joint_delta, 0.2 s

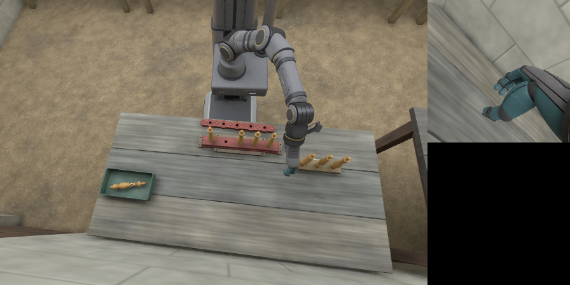R joints -51 41 -46 60 18 53 18, 606 221 218, 0 0 -100, 100 -4 0, 37, tips 13 15 105, 18 64 105, 3 64 105. Torso joints 481. Base. Camera 824 5 1020, -34 -7 -94, -7 100 -5

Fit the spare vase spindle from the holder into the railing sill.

R499500499500499500501500t500499499i500500500m500500500 B489549500
